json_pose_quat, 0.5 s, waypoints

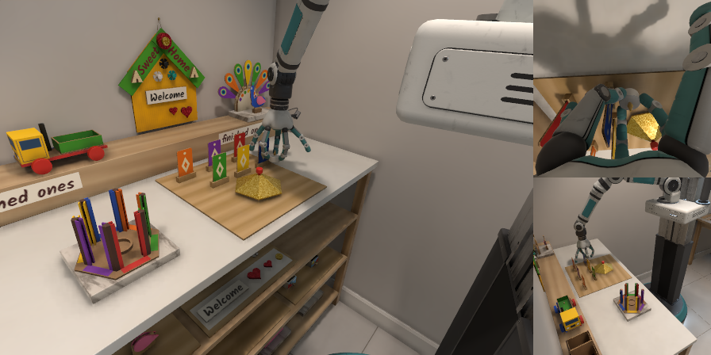R 557 -333 55, -2 5 -100, -38 92 5, 34, tips 0 -2 143, 109 -35 132, 22 29 147, -22 29 147, -86 -28 147. Base. Camera 138 480 435, 43 -78 -46, -86 -51 6
{"arm": {"position": [0.557, -0.333, 0.055], "rotation": [0.006, 0.194, -0.981, -0.024], "gripper": 0.034, "thumb": [0.000, -0.002, 0.143], "index": [0.109, -0.035, 0.132], "middle": [0.022, 0.029, 0.147], "ring": [-0.022, 0.029, 0.147], "little": [-0.086, -0.028, 0.147]}, "base": [0.000, 0.000, 0.000]}

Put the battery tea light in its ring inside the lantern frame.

{"arm": {"position": [0.560, -0.298, 0.156], "rotation": [0.007, 0.195, -0.981, -0.025], "gripper": 0.020, "index": [0.109, -0.035, 0.131], "middle": [0.017, 0.027, 0.146], "ring": [-0.017, 0.027, 0.146]}}
